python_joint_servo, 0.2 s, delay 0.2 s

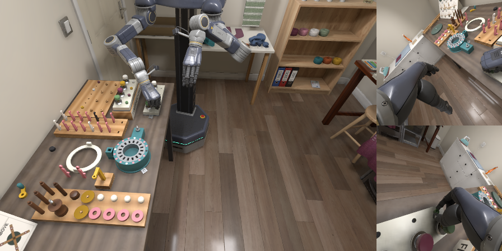R joints 18 71 -81 67 76 -54 -11, 582 24 890, 0 0 -100, 54 84 0, 3, tips 16 34 125, 16 59 126, 6 45 63, -10 43 56, -22 41 51. L joints 41 82 -55 94 56 -97 38, 559 205 1097, 0 0 -100, -100 0 0, 96, tips 15 12 123, 21 -106 124, 4 -106 125, -13 -107 122, -28 -104 102. Torso joints 567. Base. Camera 1361 421 1629, -67 -18 -72, -27 96 1
right.servo_j([0.311, 1.246, -1.417, 1.178, 1.329, -0.944, -0.198])
right.gripper.move(0.003)
right.move_thumb(0.016, 0.034, 0.125)
right.move_index(0.016, 0.059, 0.126)
right.move_middle(0.006, 0.045, 0.063)
right.move_ring(-0.010, 0.043, 0.056)
right.move_little(-0.022, 0.041, 0.051)
left.servo_j([0.708, 1.426, -0.966, 1.635, 0.969, -1.696, 0.664])
left.gripper.move(0.096)
left.move_thumb(0.015, 0.012, 0.123)
left.move_index(0.021, -0.106, 0.124)
left.move_middle(0.004, -0.106, 0.125)
left.move_ring(-0.013, -0.107, 0.122)
left.move_little(-0.028, -0.104, 0.102)
torso.move(0.567)
base.move(0.000, 0.000, 0.000)

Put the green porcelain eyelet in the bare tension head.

right.servo_j([0.311, 1.245, -1.418, 1.177, 1.329, -0.944, -0.198])
right.gripper.move(0.007)
right.move_thumb(0.015, 0.031, 0.125)
right.move_index(0.015, 0.062, 0.126)
right.move_middle(0.006, 0.046, 0.063)
right.move_little(-0.021, 0.041, 0.051)
